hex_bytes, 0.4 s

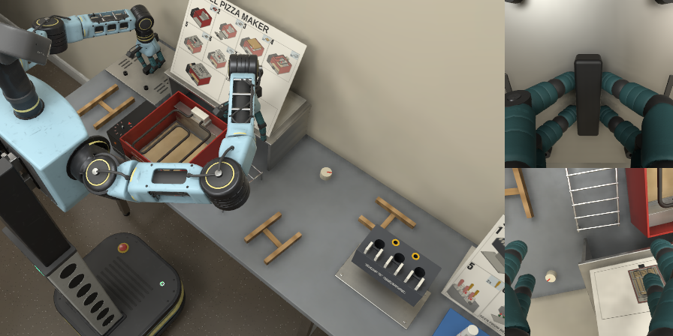R -15 1086 845, 0 100 0, -59 0 81, 110, tips 18 -63 131, 19 63 131, -19 63 131, -19 -63 131. L -365 1346 1327, 0 100 0, -76 0 64, 15, tips 19 15 131, 19 -16 131, -19 -16 131, -19 15 131. Base. Camera 2237, 0 84 54, 100 -1 0

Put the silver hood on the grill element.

8048007FE800800800048800800800800800800800800800800800800805801579800800800FF18017DF7D88008347A28008367A88007C67A7800800800
